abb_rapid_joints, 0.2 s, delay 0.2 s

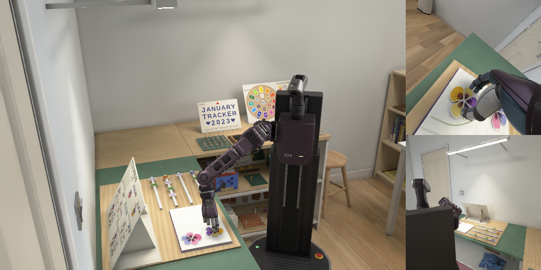R joints 109 -2 134 82 -83 -59 -105, 561 -304 856, -11 1 -99, 92 38 -10, 40, tips 13 13 104, 20 66 105, 5 66 105, -8 34 55, -18 33 50. Torso joints 593. Base. Camera 1830 17 1819, -89 -25 -39, -26 97 -3
MoveAbsJ [109.0,-1.7,133.9,81.5,-83.5,-59.1,-104.7], vmax, fine, tool0;
g_MoveTo 40.3;
Set_thumb [12.8,12.9,104.1];
Set_index [20.1,65.7,105.5];
Set_middle [5.1,65.8,105.4];
Set_ring [-8.3,34.1,55.4];
Set_little [-18.2,32.6,49.9];
Set_torso [592.8];
Set_base [0.0,0.0,0.0];

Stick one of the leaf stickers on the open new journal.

MoveAbsJ [109.3,-1.9,133.5,81.4,-84.0,-59.5,-104.0], vmax, fine, tool0;
Set_thumb [12.7,12.4,104.2];
Set_index [20.1,65.9,105.5];
Set_middle [5.1,65.9,105.4];
Set_ring [-8.4,34.2,54.6];
Set_little [-18.0,32.6,49.9];
Set_base [-0.1,0.1,0.0];
